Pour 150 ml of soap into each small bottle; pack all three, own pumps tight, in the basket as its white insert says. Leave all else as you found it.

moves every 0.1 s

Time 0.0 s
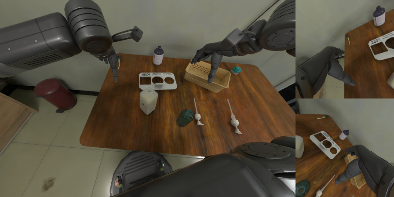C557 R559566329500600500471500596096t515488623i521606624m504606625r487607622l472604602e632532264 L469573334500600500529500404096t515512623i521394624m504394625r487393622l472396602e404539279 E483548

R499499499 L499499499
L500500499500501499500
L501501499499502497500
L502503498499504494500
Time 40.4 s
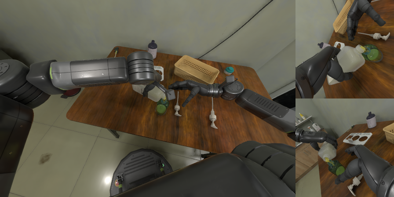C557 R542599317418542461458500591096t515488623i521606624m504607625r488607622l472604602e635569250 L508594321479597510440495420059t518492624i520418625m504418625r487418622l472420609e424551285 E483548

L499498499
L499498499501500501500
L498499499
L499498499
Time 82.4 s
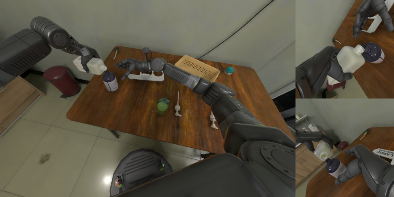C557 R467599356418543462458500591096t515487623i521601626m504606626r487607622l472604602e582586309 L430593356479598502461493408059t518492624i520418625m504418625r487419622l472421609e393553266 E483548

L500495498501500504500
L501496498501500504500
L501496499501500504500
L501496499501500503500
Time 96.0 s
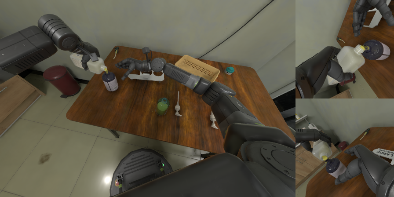C557 R467599356418543462458500591096t515487623i521601626m504606626r487607622l472604602e582586309 L431588356461592509462493408059t518492624i520418625m504418625r487419622l472421609e393548267 E483548

L500498499
hold
hold
L500498499500500501500
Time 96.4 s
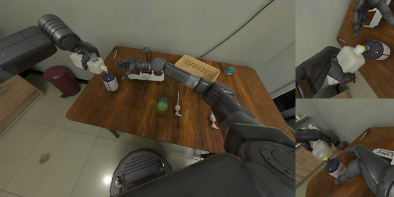C557 R467599356418543462458500591096t515487623i521601626m504606626r487607622l472604602e582586309 L431588356461592509462493408059t518492624i520418625m504418625r487419622l472421609e393548267 E483548

hold
hold
hold
hold
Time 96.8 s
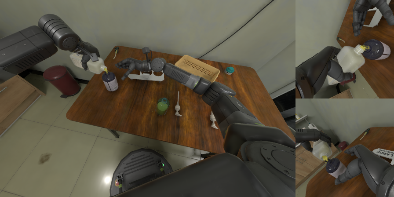C557 R467599356418543462458500591096t515487623i521601626m504606626r487607622l472604602e582586309 L430588356460591508462492408059t518492624i520418625m504418625r487419622l472421609e394548267 E483548

L501497499
hold
hold
L500498498500500501500
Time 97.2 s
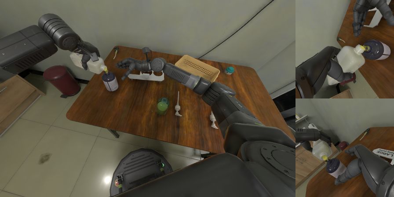C557 R467599356418543462458500591096t515487623i521601626m504606626r487607622l472604602e582586309 L431588356460591508462492408059t518492624i520418625m504418625r487419622l472421609e394548267 E483548

hold
hold
hold
L501498499501500500500
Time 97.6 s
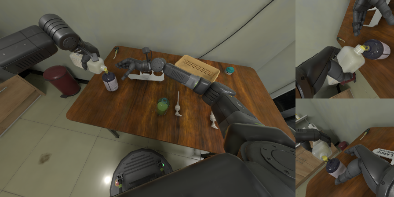C557 R467599356418543462458500591096t515487623i521601626m504606626r487607622l472604602e583586309 L430588356460591508462492408059t518492624i520418625m504418625r487419622l472421609e394548267 E483548

hold
L500498499
hold
L500497499500500501500
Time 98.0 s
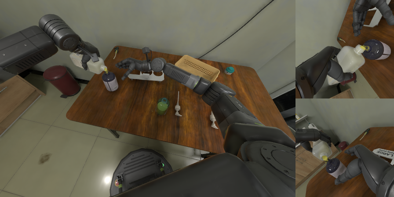C557 R467599356418543462458500591096t515487623i521601626m504606626r487607622l472604602e582586309 L431588356460591509462492408059t518492624i520418625m504418625r487419622l472421609e394548267 E483548

hold
hold
hold
hold
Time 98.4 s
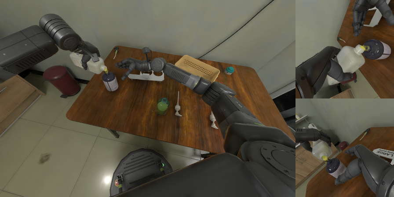C557 R467599356418543462458500591096t515487623i521601626m504606626r487607622l472604602e582586309 L431588356459591509462492408059t518492624i520418625m504418625r487419622l472421609e394547267 E483548

hold
hold
hold
L500498499501500501500
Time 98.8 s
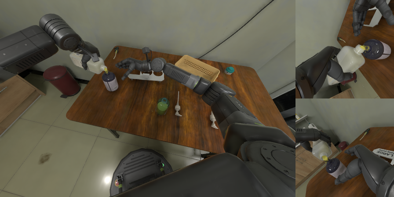C557 R467599356418543462458500591096t515487623i521601626m504606626r487607622l472604602e583586309 L431588356459591509462492408059t518492624i520418625m504418625r487419622l472421609e394547267 E483548

hold
hold
hold
hold
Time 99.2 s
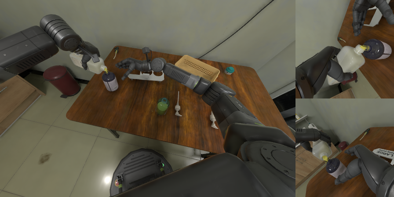C557 R467599356418543462458500591096t515487623i521601626m504606626r487607622l472604602e582586309 L431588356458590510462492408059t518492624i520418625m504418625r487419622l472421609e394547267 E483548

hold
hold
hold
hold
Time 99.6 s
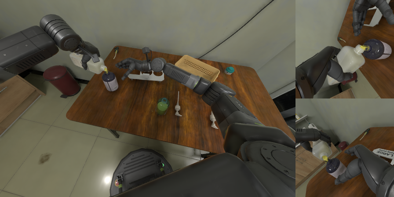C557 R467599356418543462458500591096t515487623i521601626m504606626r487607622l472604602e582586309 L430588356458590510462492408059t518492624i520418625m504418625r487419622l472421609e394547267 E483548

hold
hold
hold
L501497499
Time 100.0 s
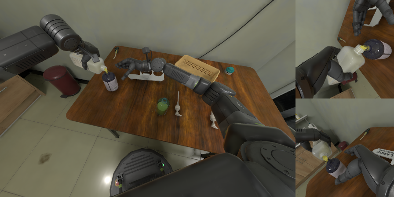C557 R467599356418543462458500591096t515487623i521601626m504606626r487607622l472604602e582586309 L430588356458590510462492408059t518492624i520418625m504418625r487419622l472421609e394547267 E483548

hold
hold
hold
hold
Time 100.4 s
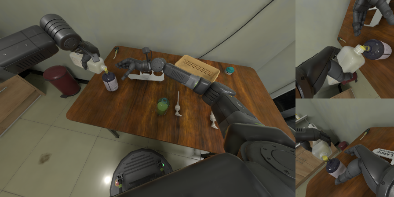C557 R467599356418543462458500591096t515487623i521601626m504606626r487607622l472604602e582586309 L431588356458590510462492408059t518492624i520418625m504418625r487419622l472421609e394547267 E483548

hold
hold
hold
hold
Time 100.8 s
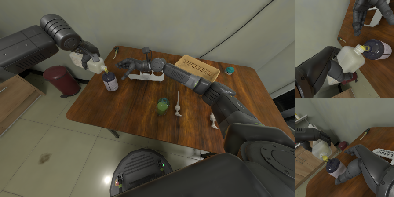C557 R467599356418543462458500591096t515487623i521601626m504606626r487607622l472604602e582586309 L431588356458590510462492408059t518492624i520418625m504418625r487419622l472421609e394547267 E483548

hold
L500498498
L500498498500500501500
hold
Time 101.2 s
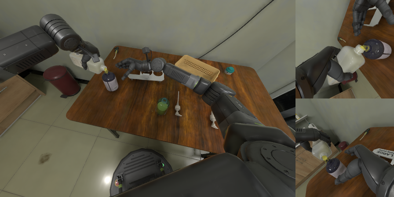C557 R467599356418543462458500591096t515487623i521601626m504606626r487607622l472604602e583586309 L431587356457590510462492408059t518492624i520418625m504418625r487419622l472421609e394547267 E483548

hold
hold
hold
L501498499
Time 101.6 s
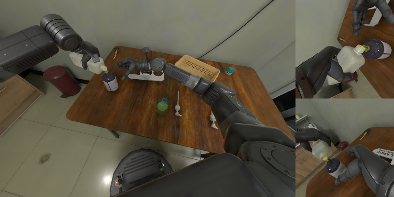C557 R467599356418543462458500591096t515487623i521601626m504606626r487607622l472604602e582586309 L431587356457590510462492408059t518492624i520418625m504418625r487419622l472421609e394547267 E483548

hold
hold
hold
L500498498500500501500
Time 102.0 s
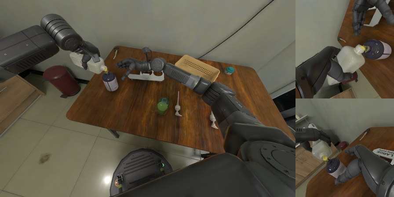C557 R467599356418543462458500591096t515487623i521601626m504606626r487607622l472604602e582586309 L431587356457590510462492408059t518492624i520418625m504418625r487419622l472421609e394547267 E483548

hold
hold
hold
L500497499
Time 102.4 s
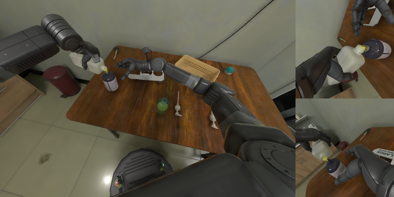C557 R467599356418543462458500591096t515487623i521601626m504606626r487607622l472604602e582586309 L431587356456589510462492408059t518492624i520418625m504418625r487419622l472421609e394547267 E483548

hold
hold
hold
L501498499500500501500
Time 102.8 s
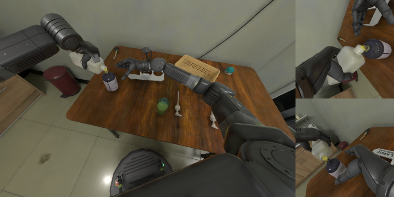C557 R467599356418543462458500591096t515487623i521601626m504606626r487607622l472604602e582586309 L431587356456589510462492408059t518492624i520418625m504418625r487419622l472421609e394547267 E483548

hold
hold
hold
hold
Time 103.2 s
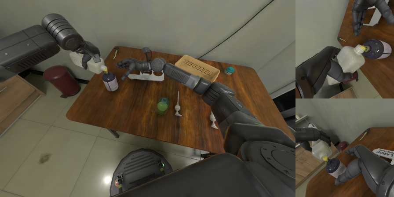C557 R467599356418543462458500591096t515487623i521601626m504606626r487607622l472604602e582586309 L431587356456589509463491408059t518492624i520418625m504418625r487419622l472421609e395547267 E483548

hold
hold
hold
L500498499501500501500
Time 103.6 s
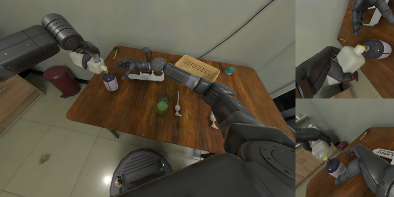C557 R467599356418543462458500591096t515487623i521601626m504606626r487607622l472604602e582586309 L431587356455589510463491408059t518492624i520418625m504418625r487419622l472421609e395547267 E483548

hold
hold
hold
hold
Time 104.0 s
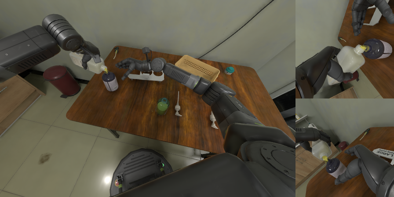C557 R467599356418543462458500591096t515487623i521601626m504606626r487607622l472604602e582586309 L431587356455589510463492408059t518492624i520418625m504418625r487419622l472421609e394547267 E483548

L501497498
hold
hold
L500498499500500501500
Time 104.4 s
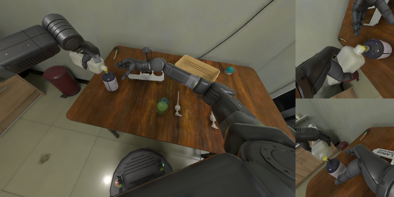C557 R467599356418543462458500591096t515487623i521601626m504606626r487607622l472604602e582586309 L431587356455589510463491408059t518492624i520418625m504418625r487419622l472421609e394547267 E483548

hold
hold
hold
hold
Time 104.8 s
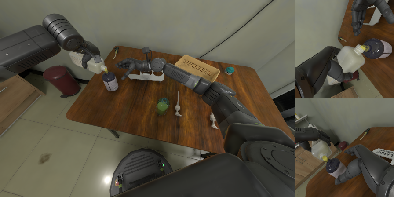C557 R467599356418543462458500591096t515487623i521601626m504606626r487607622l472604602e582586309 L431587356454588510463491408059t518492624i520418625m504418625r487419622l472421609e395546268 E483548

hold
hold
hold
hold
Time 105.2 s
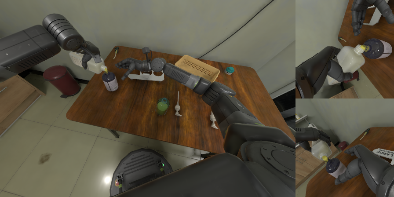C557 R467599356418543462458500591096t515487623i521601626m504606626r487607622l472604602e582586309 L431587356454588510463491408059t518492624i520418625m504418625r487419622l472421609e395546268 E483548

hold
hold
hold
hold
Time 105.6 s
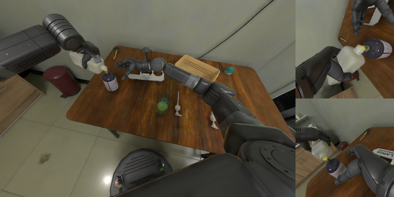C557 R467599356418543462458500591096t515487623i521601626m504606626r487607622l472604602e582586309 L431587356454588510463491408059t518492624i520418625m504418625r487419622l472421609e395546268 E483548

hold
hold
hold
hold
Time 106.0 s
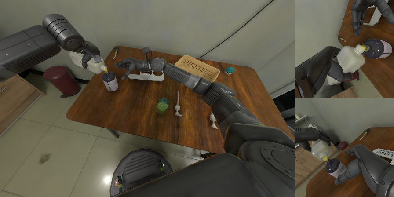C557 R467599356418543462458500591096t515487623i521601626m504606626r487607622l472604602e582586309 L431587356454588510463491408059t518492624i520418625m504418625r487419622l472421609e395546268 E483548

hold
hold
hold
hold
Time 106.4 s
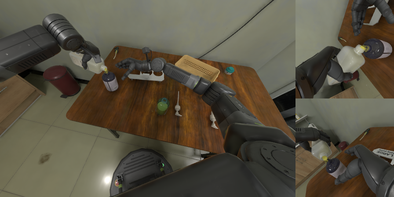C557 R467599356418543462458500591096t515487623i521601626m504606626r487607622l472604602e582586309 L431587356454588510463491408059t518492624i520418625m504418625r487419622l472421609e395546268 E483548

hold
hold
L500498499501500500500
hold
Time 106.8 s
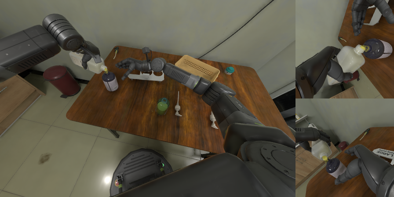C557 R467599356418543462458500591096t515487623i521601626m504606626r487607622l472604602e582586309 L431587356454588511463492408059t518492624i520418625m504418625r487419622l472421609e395546268 E483548

hold
L501498499
hold
hold
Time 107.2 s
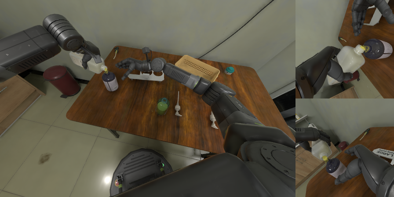C557 R467599356418543462458500591096t515487623i521601626m504606626r487607622l472604602e582586309 L431587356454588511463492408059t518492624i520418625m504418625r487419622l472421609e395546268 E483548

hold
hold
hold
L500498499501499501500
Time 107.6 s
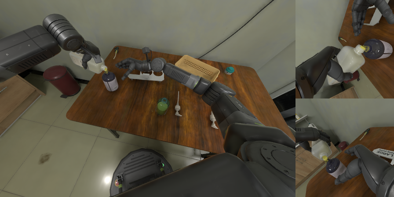C557 R467599356418543462458500591096t515487623i521601626m504606626r487607622l472604602e582586309 L431586356454588511463492408059t518492624i520418625m504418625r487419622l472421609e395546268 E483548

hold
hold
hold
hold
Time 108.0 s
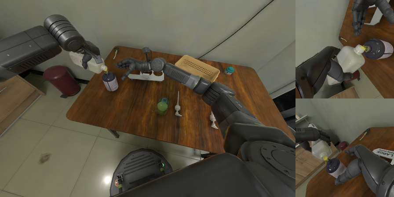C557 R467599356418543462458500591096t515487623i521601626m504606626r487607622l472604602e582586309 L431586356453588511464492407059t518492624i520418625m504418625r487419622l472421609e395546268 E483548

hold
hold
hold
hold
